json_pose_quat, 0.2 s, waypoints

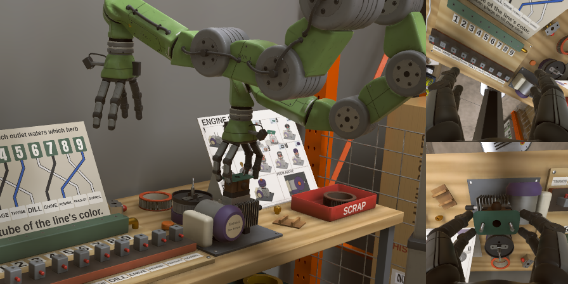R 445 -235 165, 0 0 -100, 34 94 0, 81, tips 19 -49 147, 18 48 146, -18 47 146, -18 -48 146. L 628 51 332, 0 0 -100, 14 -99 0, 126, tips 18 74 147, 18 -74 147, -18 -74 147, -18 74 147. Base. Camera -265 1408 635, 42 -88 -21, -90 -44 5
{"right": {"position": [0.445, -0.235, 0.165], "rotation": [0.001, -0.174, -0.985, 0.000], "gripper": 0.081, "thumb": [0.019, -0.049, 0.147], "index": [0.018, 0.048, 0.146], "middle": [-0.018, 0.047, 0.146], "ring": [-0.018, -0.048, 0.146]}, "left": {"position": [0.628, 0.051, 0.332], "rotation": [0.001, -0.997, -0.071, -0.001], "gripper": 0.126, "thumb": [0.018, 0.074, 0.147], "index": [0.018, -0.074, 0.147], "middle": [-0.018, -0.074, 0.147], "ring": [-0.018, 0.074, 0.147]}, "base": [0.000, 0.000, 0.000]}

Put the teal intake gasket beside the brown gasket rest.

{"right": {"position": [0.445, -0.236, 0.174], "gripper": 0.066, "thumb": [0.019, -0.048, 0.147], "index": [0.018, 0.044, 0.147], "middle": [-0.018, 0.043, 0.146], "ring": [-0.018, -0.043, 0.146]}}
